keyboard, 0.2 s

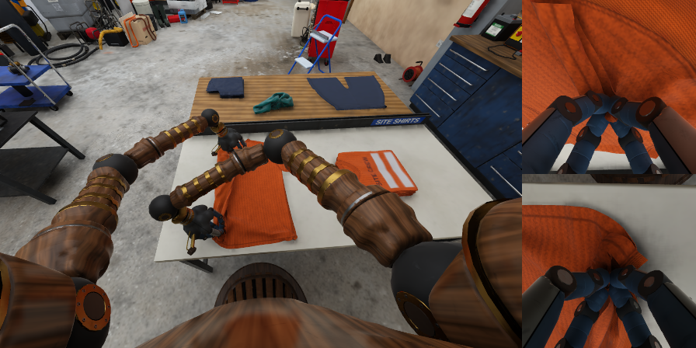R -185 767 237, 42 91 4, -71 30 63, 2, tips 0 -12 179, 12 2 181, 2 10 180, -14 0 179. L -113 762 675, 42 91 4, -90 42 -9, 2, tips 0 9 180, 11 1 180, -1 -13 180, -15 -1 180. Base. Head -5 55. Camera 805, 0 82 57, 100 0 0

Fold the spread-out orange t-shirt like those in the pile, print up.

R> d4 x2 thumb 0 -28 16 index 38 0 30 middle 0 36 27 ring -34 -1 26 L> x2
